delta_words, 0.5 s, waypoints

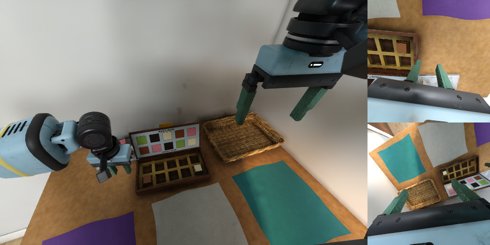R 170 170 203, 0 100 0, -99 0 -10, 110. L -219 445 229, -1 100 1, -100 -1 -8, 38. Base. Head -6 43. Camera 527, 0 68 73, 100 0 0

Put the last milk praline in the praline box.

R right 0 L left 70 away 30 cw 12 open 3 B500500500 E499500
